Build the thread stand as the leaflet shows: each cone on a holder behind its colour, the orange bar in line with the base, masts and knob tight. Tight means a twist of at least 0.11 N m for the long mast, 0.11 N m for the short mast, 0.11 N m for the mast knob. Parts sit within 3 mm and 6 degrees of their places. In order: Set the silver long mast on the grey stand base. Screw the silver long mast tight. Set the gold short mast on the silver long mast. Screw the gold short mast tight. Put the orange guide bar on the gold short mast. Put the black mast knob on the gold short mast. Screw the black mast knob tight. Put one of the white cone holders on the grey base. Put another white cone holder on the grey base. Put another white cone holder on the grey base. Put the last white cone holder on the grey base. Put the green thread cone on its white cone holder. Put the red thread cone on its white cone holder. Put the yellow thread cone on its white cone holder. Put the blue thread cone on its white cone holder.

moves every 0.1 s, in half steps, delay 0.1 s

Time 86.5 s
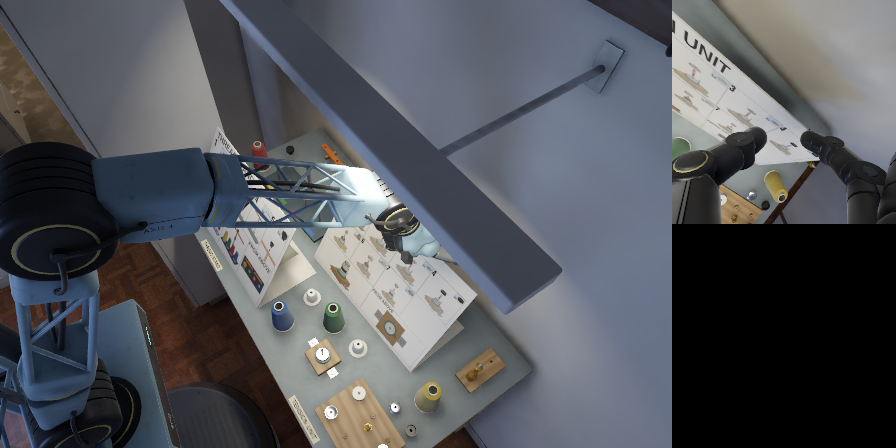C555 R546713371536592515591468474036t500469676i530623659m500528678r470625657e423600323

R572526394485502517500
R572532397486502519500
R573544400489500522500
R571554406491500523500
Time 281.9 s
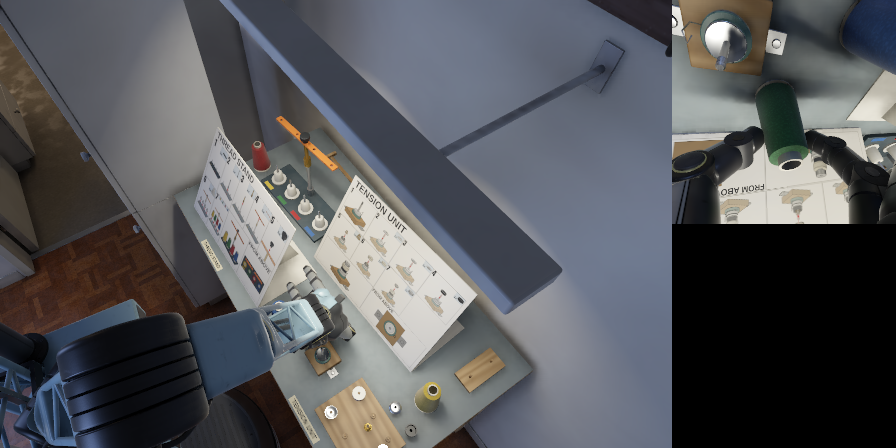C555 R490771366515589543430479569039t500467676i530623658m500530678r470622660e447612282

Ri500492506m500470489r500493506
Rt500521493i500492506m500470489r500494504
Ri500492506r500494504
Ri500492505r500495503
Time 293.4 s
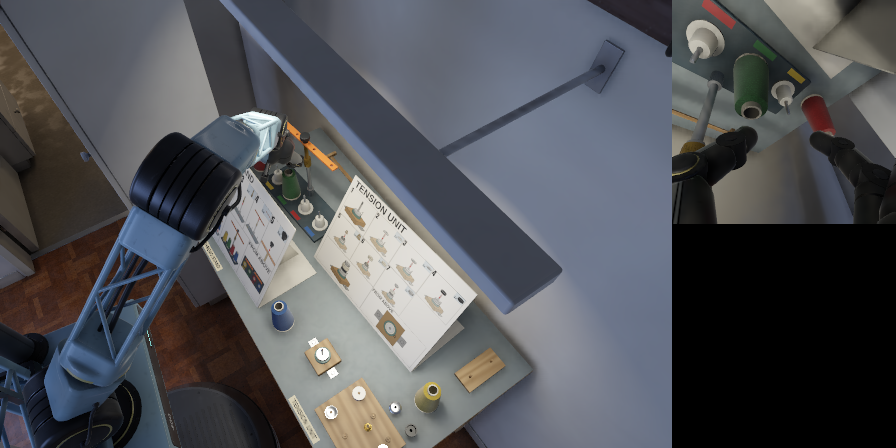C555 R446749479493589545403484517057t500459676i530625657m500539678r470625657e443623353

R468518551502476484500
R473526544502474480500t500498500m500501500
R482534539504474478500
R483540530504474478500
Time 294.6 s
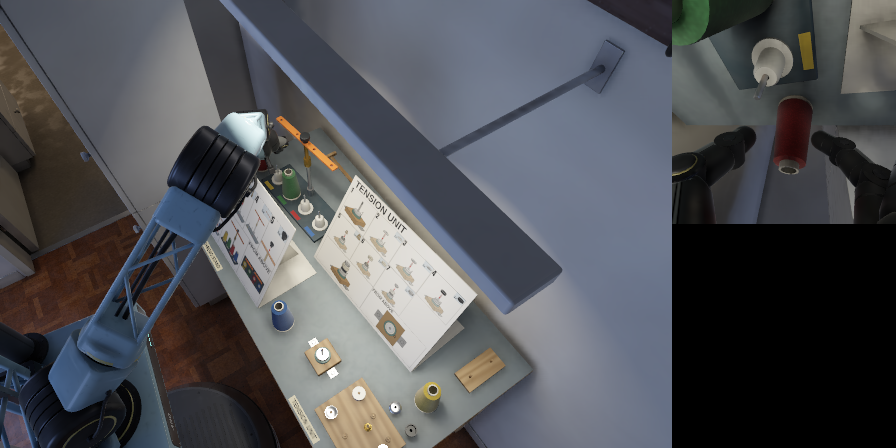C555 R434768498492588546407510464060t500457676i530625657m500541678r470625657e446640372

R498498499
hold
hold
R493510507500492500500
R485520517499484502500
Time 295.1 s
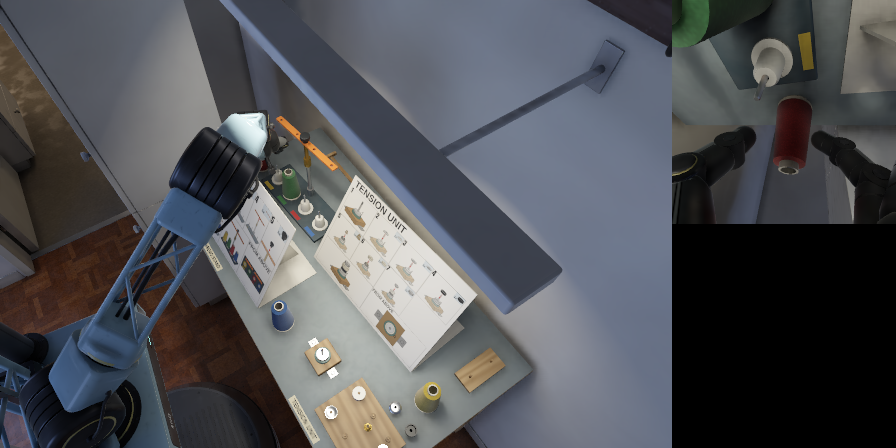C555 R434768498492588546407510464060t500457676i530625657m500541678r470625657e447642372

R484526525500480503500
R483522530502480504500t500502500m500498500
R486518527502484504500t500503499m500495499r500499501
R490514520500488503500t500502500m500498500r500499500
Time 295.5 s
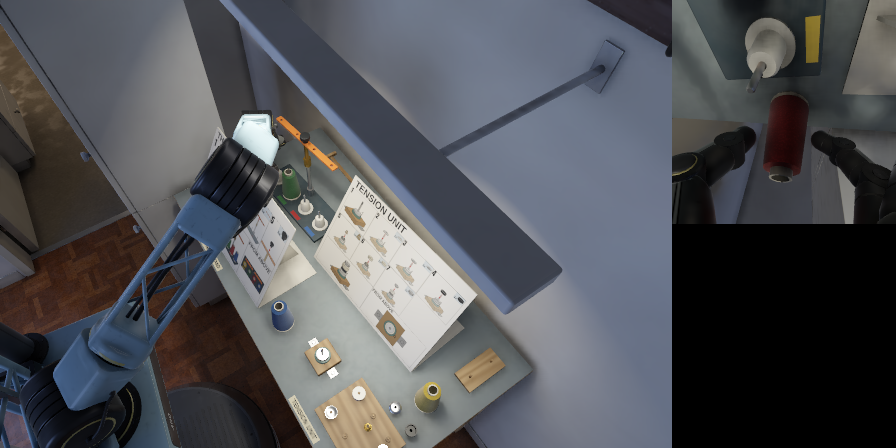C555 R430773504484588545413509451059t500457676i530625657m500540678r470625657e454654375

R494508515502492501500t500502500m500498500
R496504509502494501500t500505499i500498501m500493499r500499501
Rt500501500i500500499m500499500r500503497
Ri500501499m500501500r500505496
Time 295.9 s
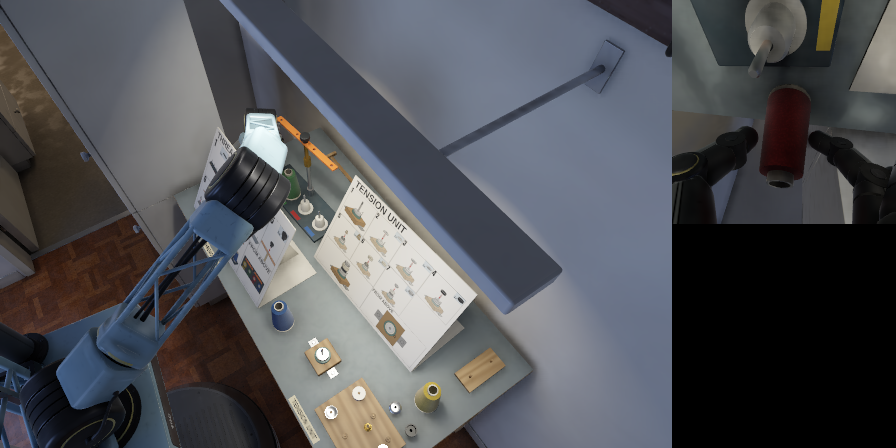C555 R429774507480588544416508446051t500461675i530623658m500535678r470620661e456658376

Rr500504496
R500500500t500503500m500501500
Rt500507500
Rt500510500
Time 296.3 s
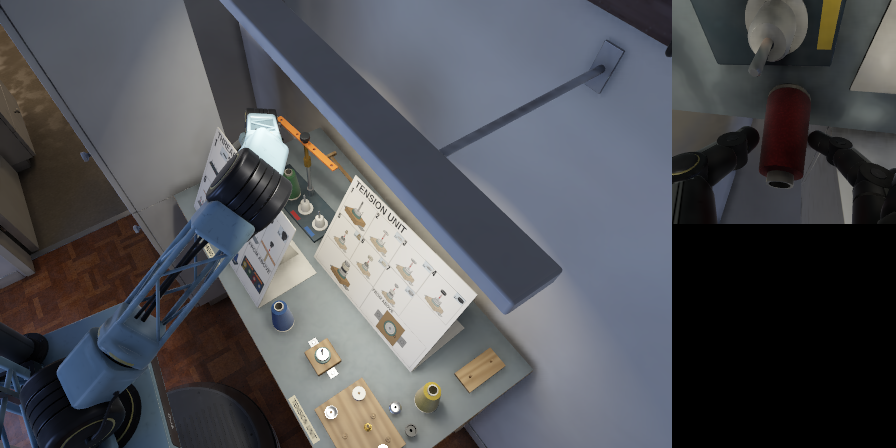C555 R429774507480587544416508446052t500462676i530625657m500537678r470624657e456658376

Rt500504499i500498502m500492499r500499501
Rt500500501i500499500m500499500r500500501
Rt500499500i500500499
Rt500509498i500498502m500490498r500497503
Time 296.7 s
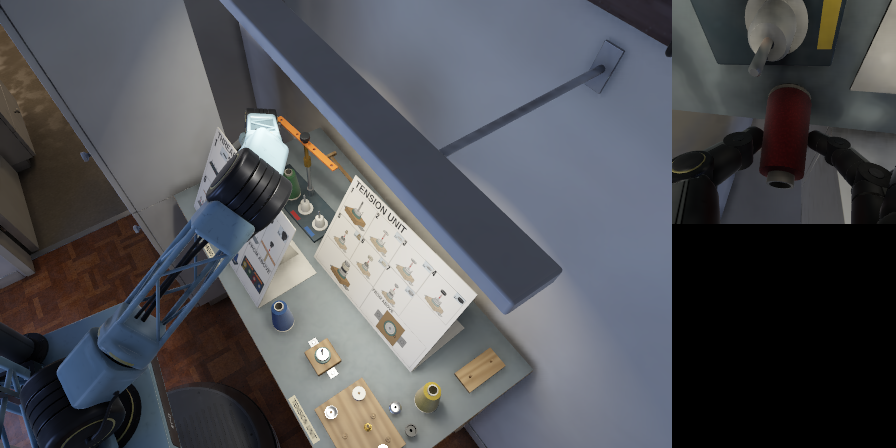C555 R429774507480587544416508446045t500466676i530623658m500535678r470625657e456658376

Rt500517495i500496504m500477493r500494505
Rt500522493i500493506m500469489r500492507
Ri500492506r500491507
Rt500520493i500492506m500469489r500492506
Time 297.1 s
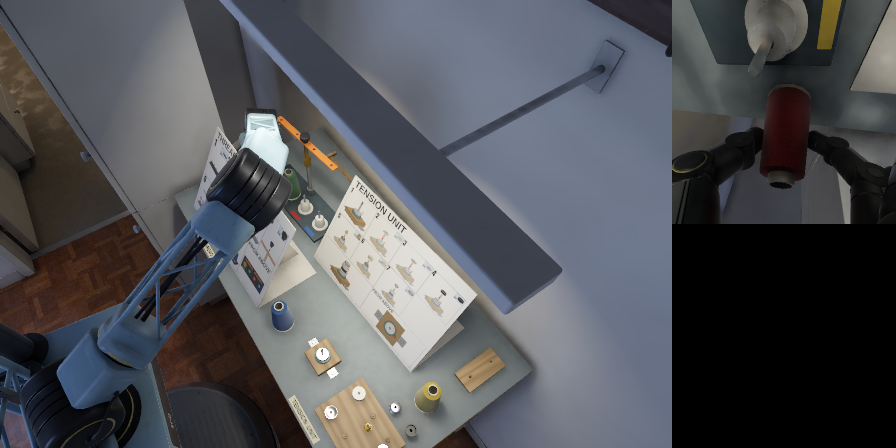C555 R429774507480587544416508446039t500470675i530619662m500533677r470618663e456658376

Ri500492506r500492506
Ri500492505r500492505
Ri500492505
Ri500492505r500497502
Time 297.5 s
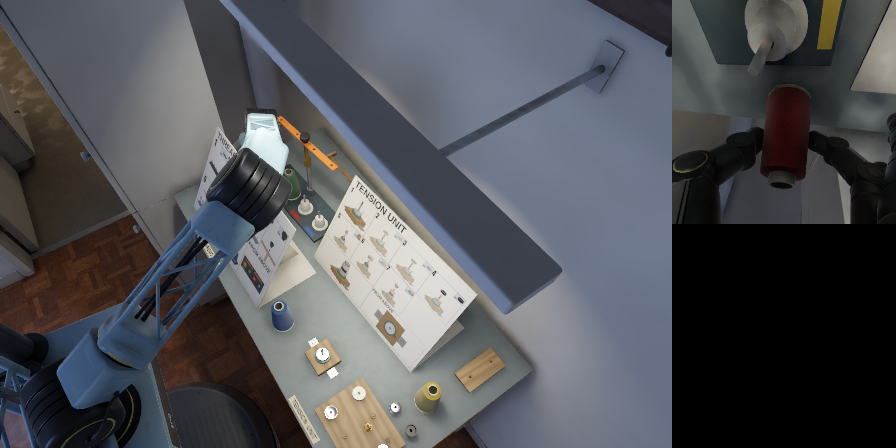C555 R429774507480587544416508446039t500470675i530609669m500533677r470608670e456658376

R498490499i500492505r500495503
R498472496501500498500i500492505
R496450495500502493500i500494503r500497501
R497434493501504486500r500498501
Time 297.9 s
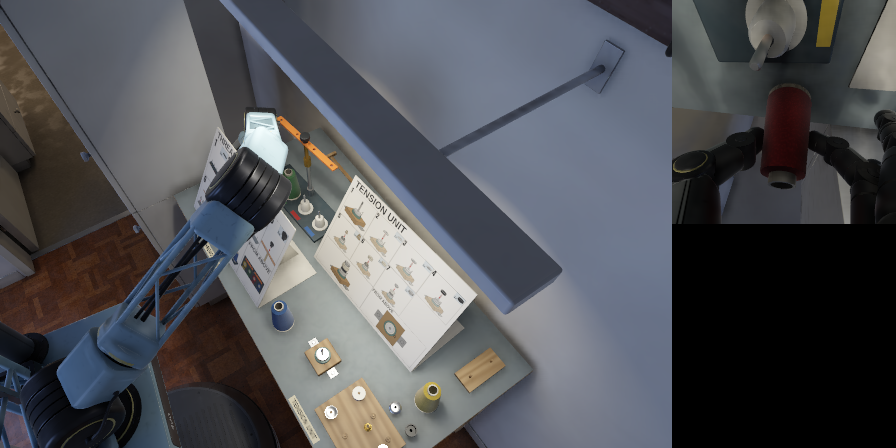C555 R429772507480587544416508446039t500470675i530601674m500533677r470603673e456656375

R499422494501506478500r500498501
R506414499499508474500i500498501r500496502
R519410504497512473500
R536410509497518473500
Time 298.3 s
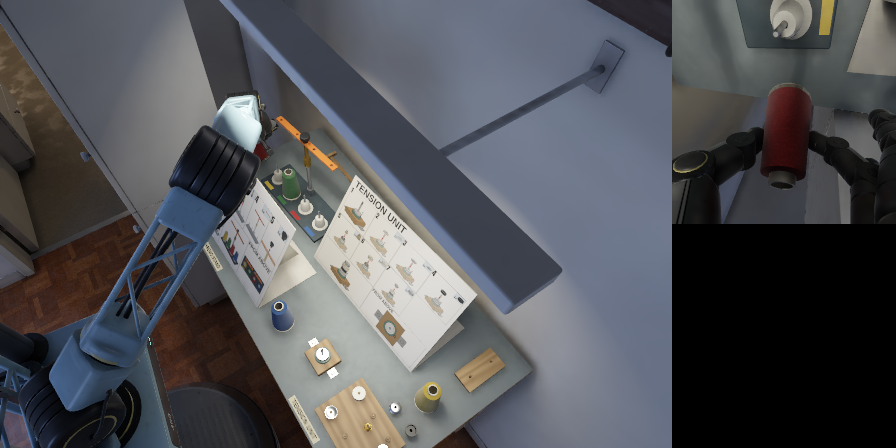C555 R430755506497589545416522450039t500470675i530597676m500533677r470600675e439636373

R551414512499526482500
R558418512502534497500i500499500r500498501
R556426511506540509500
R541434508508542516500
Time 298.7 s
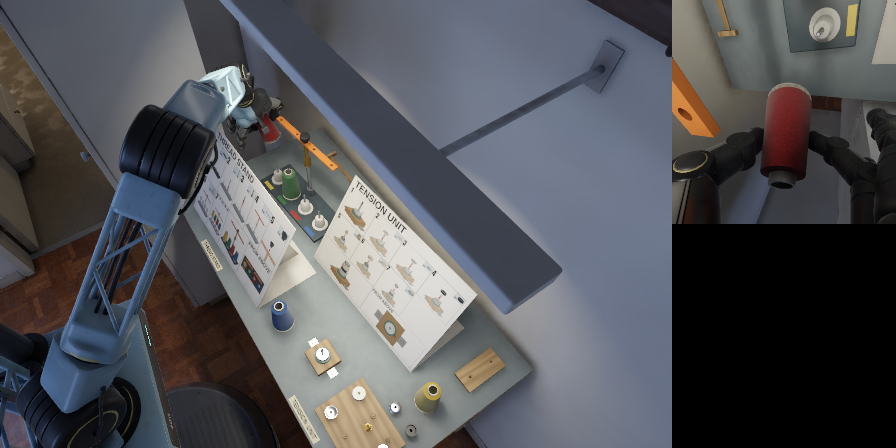C555 R439739508512589544411530465039t500471675i530595676m500533677r470598675e431629372

R517436500509544521500
R497438493510546527500
R482442480509548529500
R473450466509548529500
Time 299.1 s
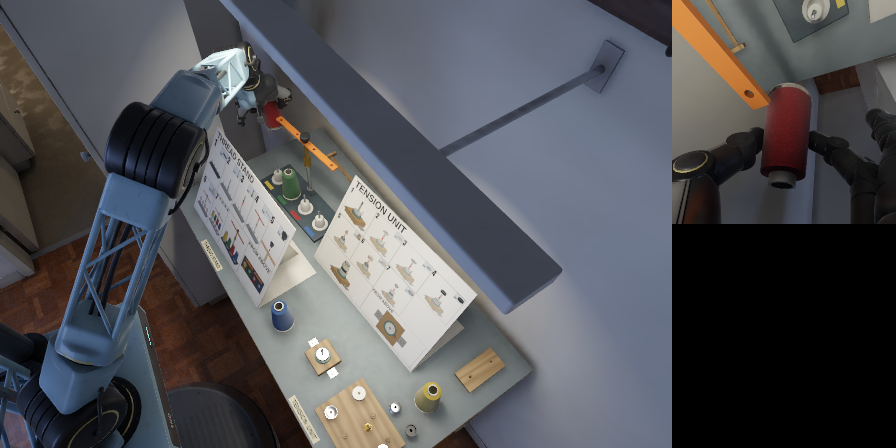C555 R444724508512588546401513502039t500471675i530595676m500533677r470597676e426622367

R474464454507546525500
R485478442504540522500
R497494433499536522500
R512510425496532522500
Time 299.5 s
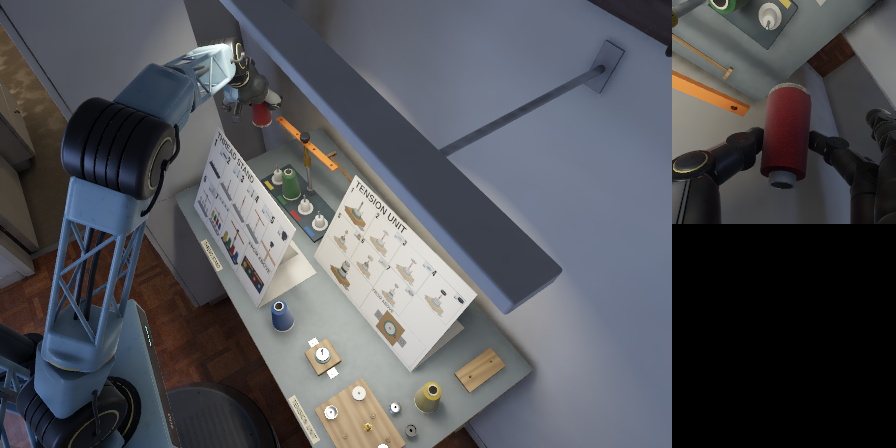C555 R439718497511588546406495533039t500471675i530595676m500533677r470597676e420613358

R530524421492528521500
R551540416488524521500
R564550418486516519500
R566556422487504515500
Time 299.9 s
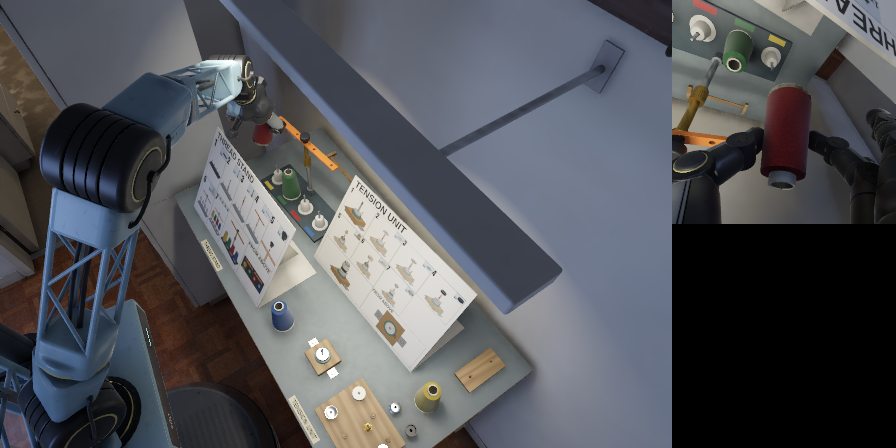C555 R445723483508591540415485551039t500471675i530595676m500533677r470597676e422610352

R559554432490494510500
R548548444496486505500
R537540455499482502500
R529530467501482498500
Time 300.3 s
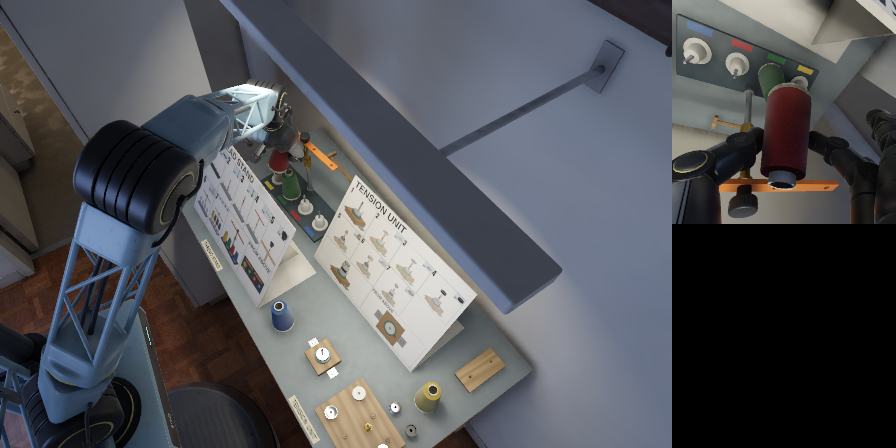C555 R456734468500594535415481550039t500471675i530595676m500533677r470597676e434613345

R515520479501486498500
R507510490
hold
hold
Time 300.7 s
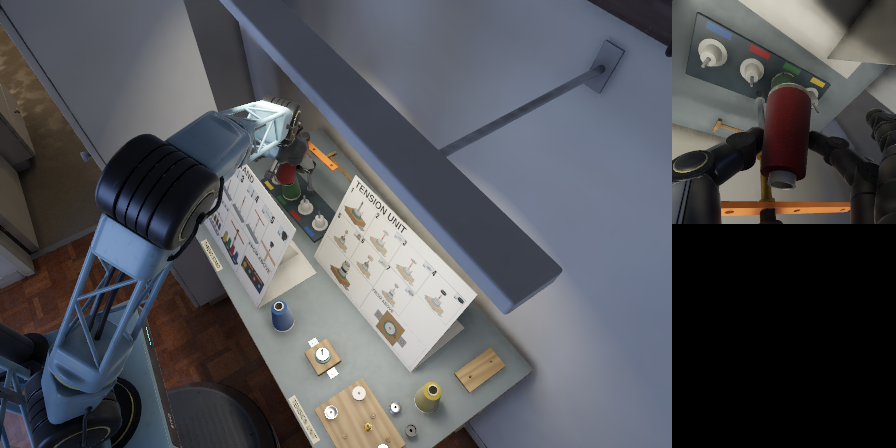C555 R461739463497593535411482541039t500471675i530595676m500533677r470597676e439615342

hold
R506508492503492500500
R512518484506484499500
R518526479507482497500
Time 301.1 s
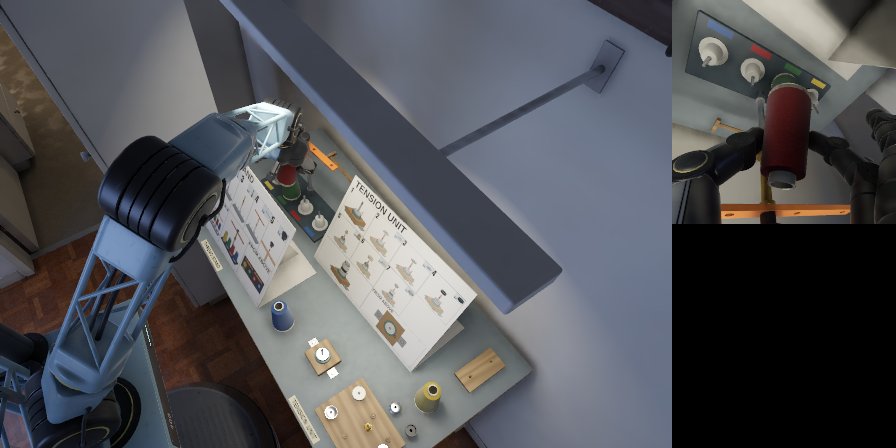C555 R462741462496593537409481536039t500471675i530595676m500533677r470597676e442616340

R515526479508480496500
R513524482510480493500
R513522482511480488500
R509520487513478482500
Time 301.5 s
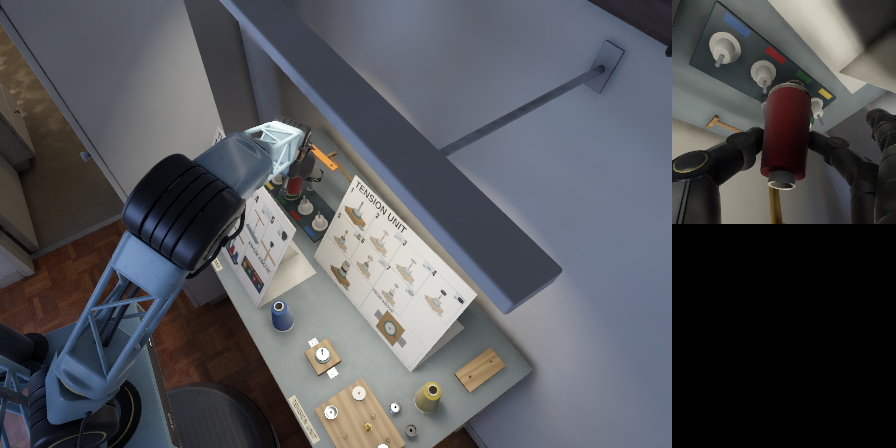C555 R465746458495590542404485521039t500470675i530595676m500533677r470597676e448619335

R507520493511476478500
R513518499509478474500
R514518505509480474500
R508516506506486482500
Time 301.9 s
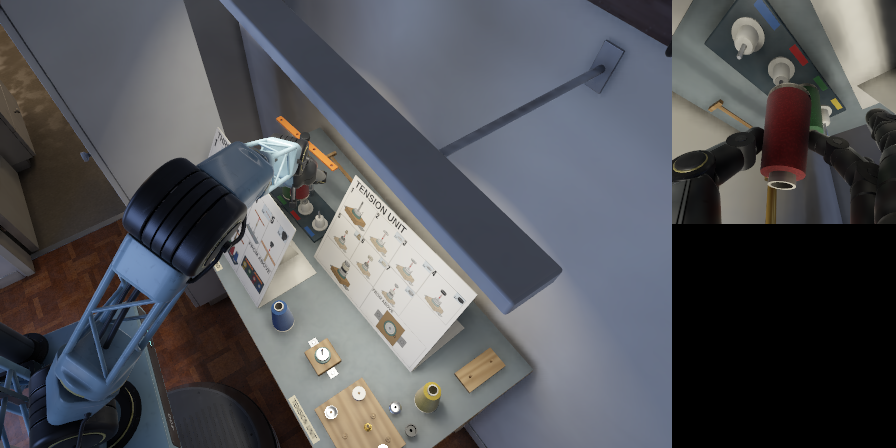C555 R467749458502588548400499506039t500471675i530595676m500533677r470597676e448618335

R505514504503492490500
R503516500501496496500
R500522500498498499500
R500526500498498499500
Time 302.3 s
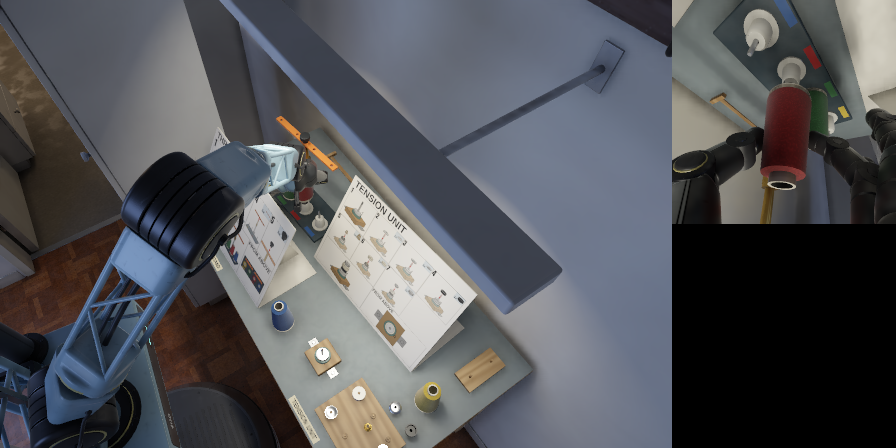C555 R468753459505587550400506500039t500471675i530595676m500533677r470597676e447618337

R500526500
R500524500498498499500
R500524500
R500524500
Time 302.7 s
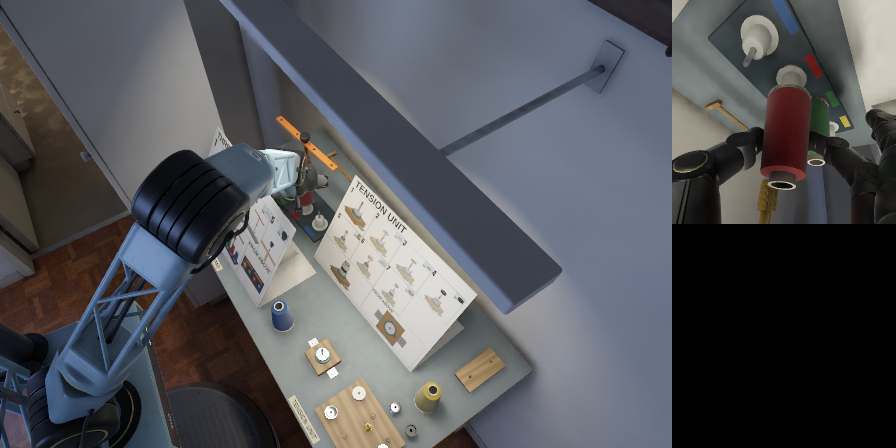C555 R468759459505587549400506498039t500471675i530595676m500533677r470597676e448621340

R500524500500498500500
R501522498
R501520498498498499500
R498518499
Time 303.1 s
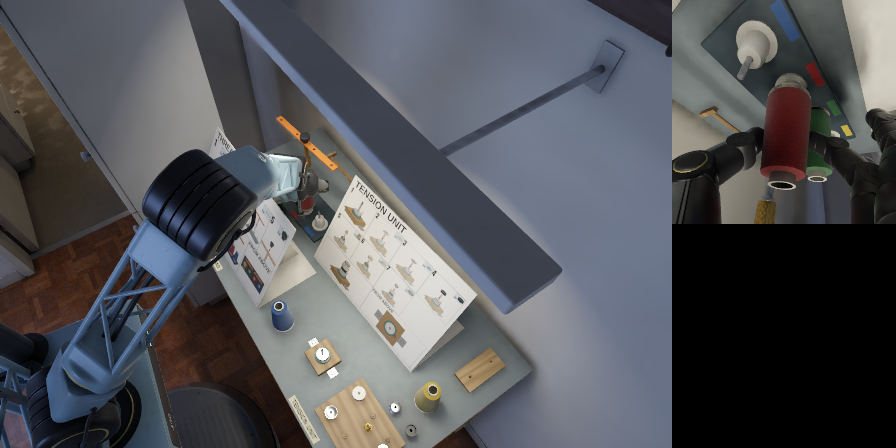C555 R468765459504587548400506497039t500471675i530595676m500533677r470597676e450624344

R498518499500498500500
R500516500
R500512500
R500506500
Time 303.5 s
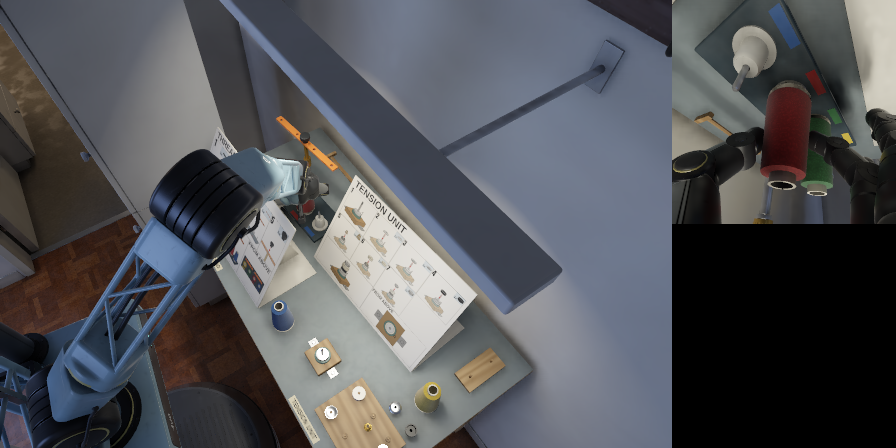C555 R468768459504587548400506496039t500471675i530595676m500533677r470597676e451626345

hold
hold
hold
R498500499
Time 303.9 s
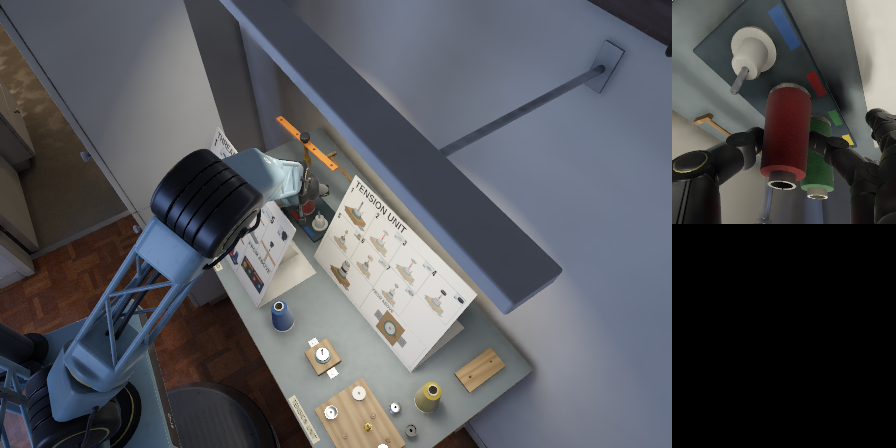C555 R468769459504587548400506496039t500471675i530595676m500533677r470597676e451626345

R498504499
R500508500
R500510500
R501512498
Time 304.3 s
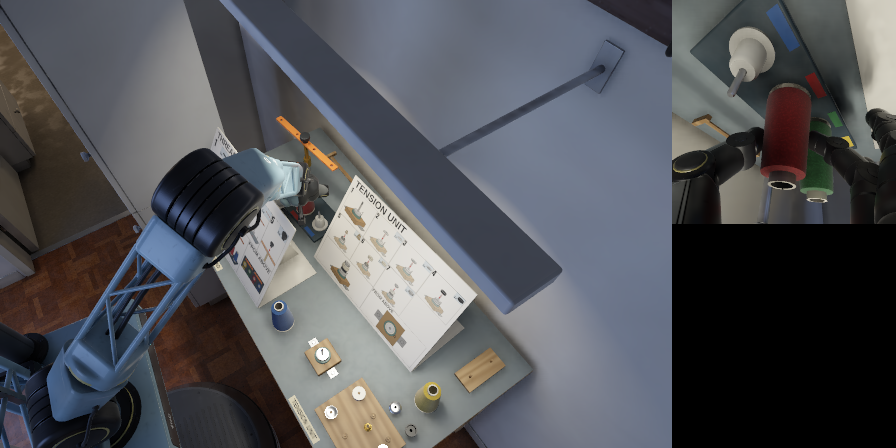C555 R468770459504587548400506496039t500471675i530595676m500533677r470597676e452626346

R501510498
R500498500
R500498497
hold
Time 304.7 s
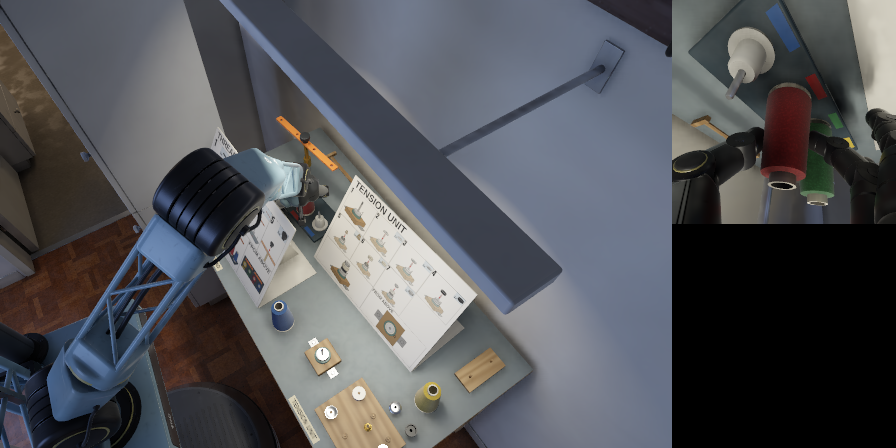C555 R468770459504587548400506496039t500471675i530595676m500533677r470597676e452627346

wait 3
Rt500514496m500476493
Rt500505499m500491498
Rt500499500m500500501
Rm500501500
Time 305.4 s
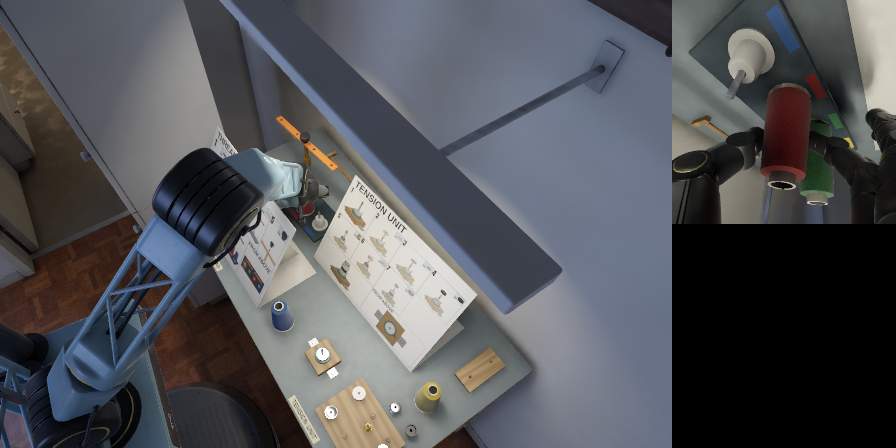C555 R468770459504587548400506496040t500470675i530595676m500533677r470597676e452626346

hold
Rt500500499m500500499
Rt500497500m500502500
Rt500490500i500510495m500507500r500509495
Rt500488500i500519490m500508500r500516490
Rt500491501i500523486m500506501r500516490
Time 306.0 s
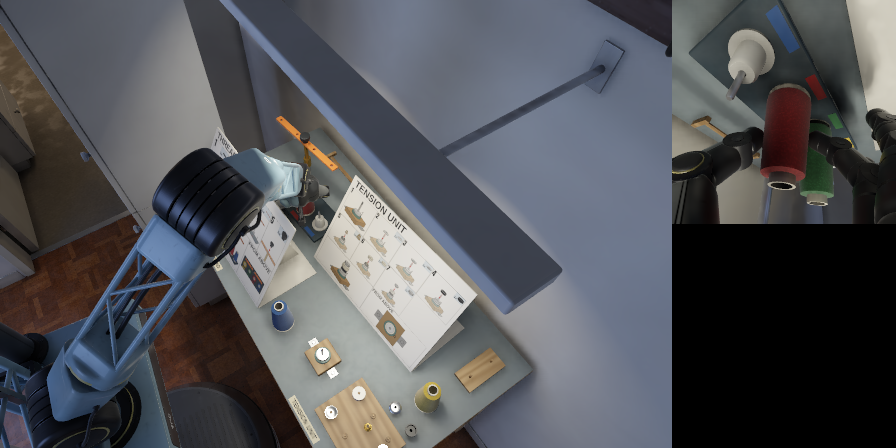C555 R468770459504587548400506496048t500466675i530597675m500537677r470598675e452626346

Rt500496501m500501501r500516489
Ri500510491m500498501r500513491
Ri500509492r500510492
Ri500509492r500506495
